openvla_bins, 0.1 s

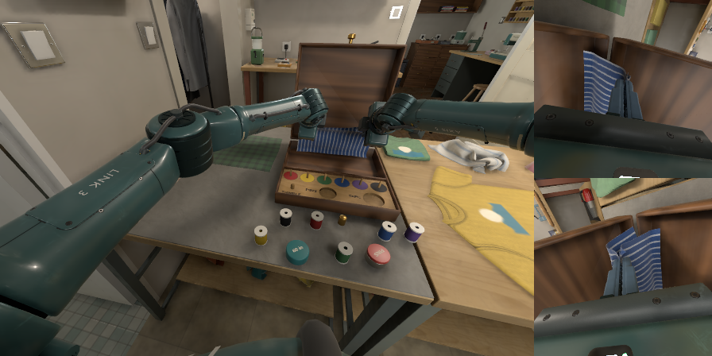R 314 -143 640, 16 -1 99, -13 99 3, 2. L 135 -167 671, 16 -1 99, 14 -99 -3, 2. Base. Head 12 38. Camera 390, 0 -79 -61

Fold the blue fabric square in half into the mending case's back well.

128 130 128 125 127 130 2 128 130 128 126 128 127 2 128 128 128 128 128
